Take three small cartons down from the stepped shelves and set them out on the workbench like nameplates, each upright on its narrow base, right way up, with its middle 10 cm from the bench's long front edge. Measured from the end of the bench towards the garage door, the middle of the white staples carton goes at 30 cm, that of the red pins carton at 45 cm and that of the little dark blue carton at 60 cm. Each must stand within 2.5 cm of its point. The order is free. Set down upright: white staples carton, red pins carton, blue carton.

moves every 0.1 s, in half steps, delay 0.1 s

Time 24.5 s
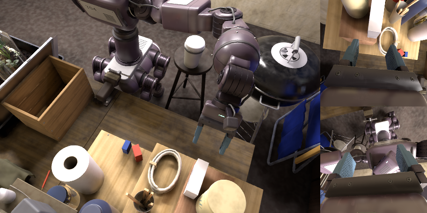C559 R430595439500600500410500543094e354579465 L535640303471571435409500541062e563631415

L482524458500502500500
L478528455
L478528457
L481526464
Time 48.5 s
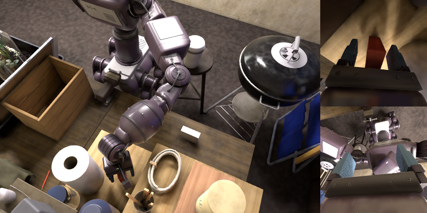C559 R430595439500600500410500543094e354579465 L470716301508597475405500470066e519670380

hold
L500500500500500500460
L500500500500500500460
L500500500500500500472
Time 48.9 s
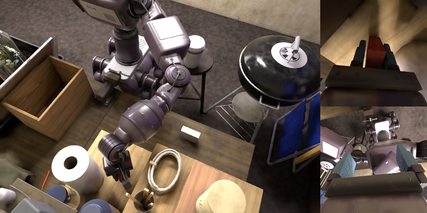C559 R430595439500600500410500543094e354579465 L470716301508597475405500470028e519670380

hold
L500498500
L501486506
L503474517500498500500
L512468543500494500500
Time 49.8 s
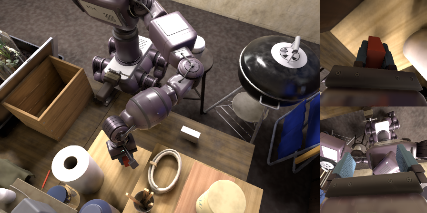C559 R430595439500600500410500543094e354579465 L473709315510596475408500462028e531665385

L545496605502466500500
L554506600502466500500
L563516596500466500500e570460550
L566534588502464500500e563458551
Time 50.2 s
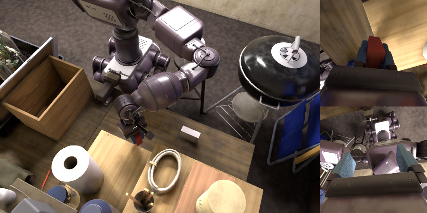C559 R430595439500600501410500543094e354579465 L482708336515596478419500441028e547660394

L566548580502464500500
L563560573502464500500
L562566571500466500500
L556570568500466500500
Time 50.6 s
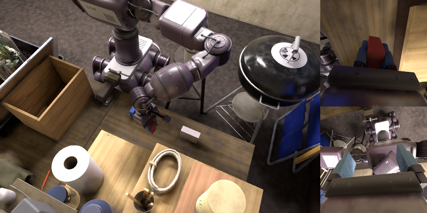C559 R430595439500600501410500543094e354579465 L495717353520596483437500423028e558653404

L549570565500468500500
L541566553502476500500
L531558541502484500500
L519546526500492500500
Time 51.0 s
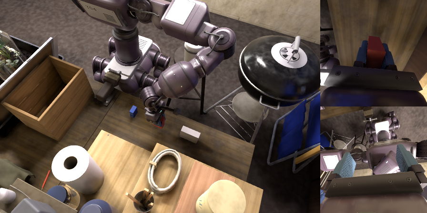C559 R430595439500600501410500543094e354579465 L506733367524597489456500410028e563650410

L509534514
L502518502
L500506500
hold
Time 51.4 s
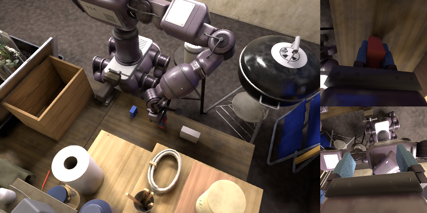C559 R430595439500600500410500543094e354579465 L508739370524596489459500409028e564653410

hold
L500502500
L500508500
L500510500
L500510500
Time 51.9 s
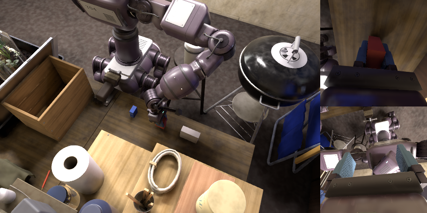C559 R430595439500600500410500543094e354579465 L508740370524596489458500409028e564653410

L500510500
L500512500
L500500500
hold
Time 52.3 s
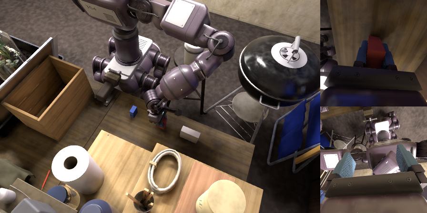C559 R430595439500600500409500543094e354579465 L508741370524596489458500409028e564655410

hold
hold
hold
hold
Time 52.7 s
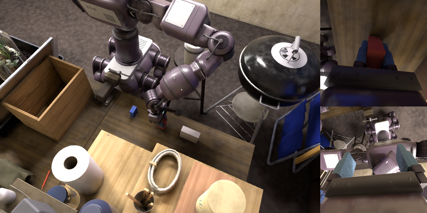C559 R430595439500600500410500543094e354579465 L508741370524596489458500409028e564654410

L500500500500500500532
hold
hold
hold
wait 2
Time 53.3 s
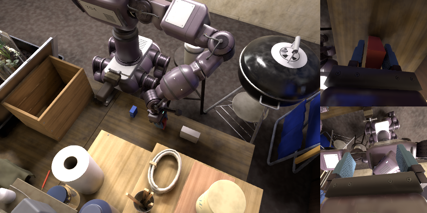C559 R430595439500600500410500543094e354579465 L508741370524596489458500409040e564654410

hold
hold
L500496500500500500534
L500484500
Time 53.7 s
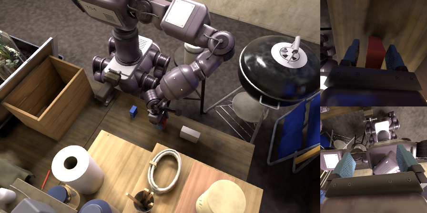C559 R430595439500600500410500543094e354579465 L508741370524596489458500409066e564654410

L500466500
L500448500
L500434500
L502426500
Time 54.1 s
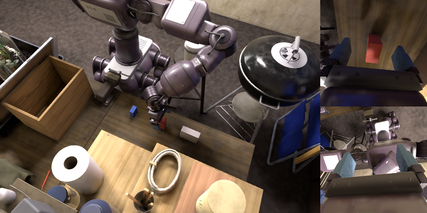C559 R430595439500600500410500543094e354579465 L508733370524596489458500409094e564650411

L502424500
L500432500
L500446500
L500462498
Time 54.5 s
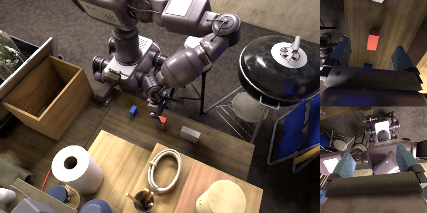C559 R430595439500600500410500543094e354579465 L508718370524596489458500409094e565639415

L500476498
L500488500
hold
hold
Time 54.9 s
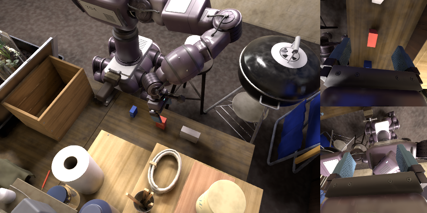C559 R430595439500600501410500543094e354579465 L508713370524596489458500409094e565635416

hold
hold
hold
hold
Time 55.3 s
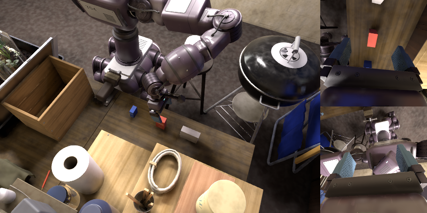C559 R430595439500600500410500543094e354579465 L508714370524596489458500409094e565635416

hold
hold
hold
hold
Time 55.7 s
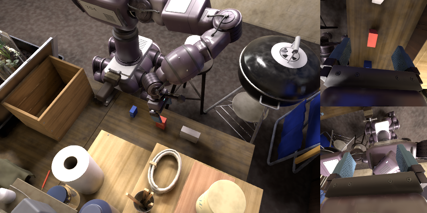C559 R430595439500600500410500543094e354579465 L508714370524596489458500409094e565635416

done
